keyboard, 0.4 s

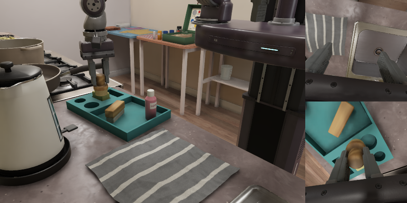R -167 247 727, 1 100 0, -91 1 -40, 30. L 204 28 372, 0 100 0, 63 0 -78, 94. Base. Camera 1276, 0 41 91, 100 0 0

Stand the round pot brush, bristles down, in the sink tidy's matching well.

R> a28 f25 s2 e4 x6
